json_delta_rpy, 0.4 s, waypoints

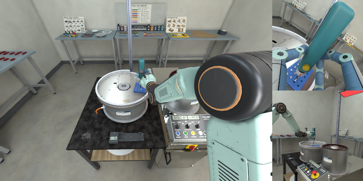R 656 153 339, 97 22 -11, 23 -97 1, 23, tips 0 -33 146, 8 11 141, -8 11 142. Base. Head -1 43. Camera 58 209 737, 74 -1 -68, -2 -100 0

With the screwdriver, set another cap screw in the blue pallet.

{"arm": {"position": {"x": -0.1, "y": 0.4, "z": -11.4}, "rotation": {"roll": 0.1, "pitch": 0.0, "yaw": 0.0}, "grip": 0.06, "thumb": {"thumb_x": 0.0, "thumb_y": 38.7, "thumb_z": -21.6}, "index": {"index_x": 1.8, "index_y": -24.1, "index_z": -7.2}, "middle": {"middle_x": -1.6, "middle_y": -24.9, "middle_z": -7.4}}, "base": {"forward": -0.1, "left": 0.2, "turn_left": 0.0}, "head": {"pan": -0.1, "tilt": -0.1}}
